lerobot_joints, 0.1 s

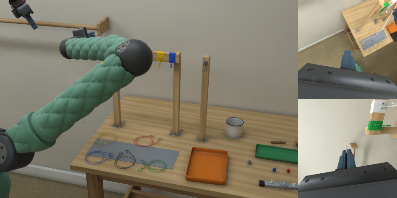R joints -25 131 44 130 27 -58 3, 743 -220 537, 100 5 -3, -2 -24 -97, 3. L joints 132 37 -92 105 -67 82 -143, 667 36 575, 35 -24 -90, -57 -82 0, 0. Torso joints 581. Camera -808 -1103 1108, 83 32 -46, 36 -93 -1
{"right_j1.pos": -25.4, "right_j2.pos": 130.7, "right_j3.pos": 43.7, "right_j4.pos": 130.5, "right_j5.pos": 27.0, "right_j6.pos": -58.0, "right_j7.pos": 2.9, "right_grip.pos": 3, "left_j1.pos": 131.9, "left_j2.pos": 36.8, "left_j3.pos": -91.8, "left_j4.pos": 105.2, "left_j5.pos": -66.6, "left_j6.pos": 82.5, "left_j7.pos": -143.1, "left_grip.pos": 0, "t1.pos": 581.4}

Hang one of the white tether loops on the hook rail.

{"right_j1.pos": -29.2, "right_j2.pos": 133.5, "right_j3.pos": 44.7, "right_j4.pos": 132.5, "right_j5.pos": 23.6, "right_j6.pos": -62.5, "right_j7.pos": 7.4, "right_grip.pos": 0, "left_j1.pos": 131.7, "left_j2.pos": 36.9, "left_j3.pos": -91.7, "left_j4.pos": 105.2, "left_j5.pos": -66.4, "left_j6.pos": 82.6, "left_j7.pos": -143.5, "left_grip.pos": 0, "t1.pos": 582.3}
